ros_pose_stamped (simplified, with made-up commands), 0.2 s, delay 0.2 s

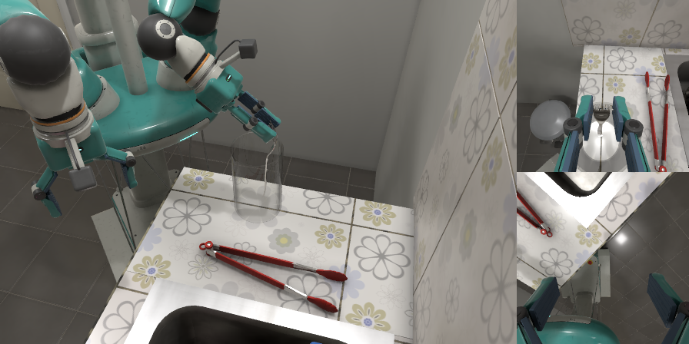R 590 -204 237, 0 0 -100, 0 -100 0, 96. L 560 106 218, 54 55 -64, 71 -71 0, 23. Camera 1067 -202 694, -62 35 -70, 50 87 -1
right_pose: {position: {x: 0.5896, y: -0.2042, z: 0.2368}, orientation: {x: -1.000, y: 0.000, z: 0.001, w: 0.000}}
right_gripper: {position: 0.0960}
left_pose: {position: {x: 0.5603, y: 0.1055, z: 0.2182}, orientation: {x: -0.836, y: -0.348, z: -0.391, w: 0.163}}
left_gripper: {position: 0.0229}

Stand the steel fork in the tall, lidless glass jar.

right_pose: {position: {x: 0.5896, y: -0.2041, z: 0.2368}, orientation: {x: -1.000, y: 0.000, z: 0.000, w: 0.000}}
left_pose: {position: {x: 0.5606, y: 0.1066, z: 0.2021}, orientation: {x: -0.838, y: -0.348, z: -0.388, w: 0.162}}
left_gripper: {position: 0.0004}
